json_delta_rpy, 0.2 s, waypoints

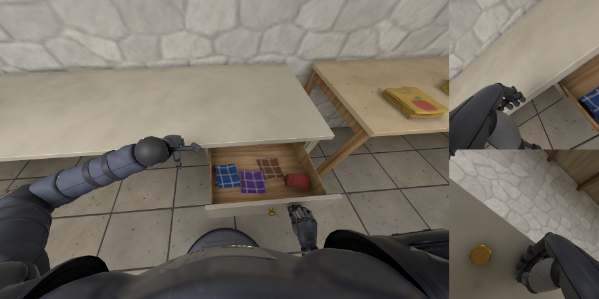R 251 -298 690, 87 0 -49, 49 0 87, 0, tips 15 38 124, 21 52 124, 4 52 123, -12 57 122, -28 59 109. L 450 137 863, 3 0 -100, -100 0 -3, 79, tips 15 0 124, 21 -94 125, 4 -94 126, -13 -95 122, -27 -94 107. Base. Head -5 55. Camera 119 -6 1353, 57 -5 -82, -9 -100 0

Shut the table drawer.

{"right": {"position": {"x": 27.0, "y": -0.4, "z": -2.2}, "rotation": {"roll": 0.0, "pitch": 0.4, "yaw": 0.1}, "grip": 0.07, "thumb": {"thumb_x": 0.1, "thumb_y": -0.3, "thumb_z": 0.1}, "index": {"index_x": 1.0, "index_y": 8.0, "index_z": 2.0}, "middle": {"middle_x": 0.0, "middle_y": 6.9, "middle_z": 3.0}, "ring": {"ring_x": -0.1, "ring_y": 0.7, "ring_z": 0.1}, "little": {"little_x": 0.1, "little_y": 0.0, "little_z": 0.0}}, "left": {"position": {"x": 1.7, "y": 0.7, "z": -0.7}, "rotation": {"roll": 0.0, "pitch": 0.2, "yaw": 0.0}, "grip": 0.82, "thumb": {"thumb_x": 0.1, "thumb_y": -0.1, "thumb_z": 0.0}, "index": {"index_x": 0.0, "index_y": -0.2, "index_z": 0.0}, "middle": {"middle_x": 0.0, "middle_y": -0.2, "middle_z": 0.0}, "ring": {"ring_x": 0.0, "ring_y": -0.2, "ring_z": 0.0}, "little": {"little_x": -0.1, "little_y": -0.8, "little_z": -0.1}}, "base": {"forward": 0.1, "left": 0.0, "turn_left": 0.0}}
